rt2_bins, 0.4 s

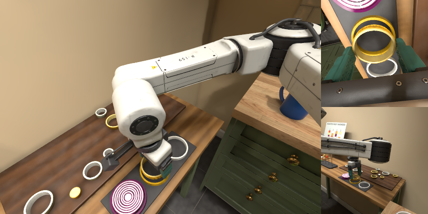R 680 25 54, 2 -14 -99, 99 13 0, 75. Base. Camera 507 143 459, 56 -45 -69, -63 -78 0

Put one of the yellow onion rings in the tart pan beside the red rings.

0 128 127 125 128 128 125 60 128 128 128
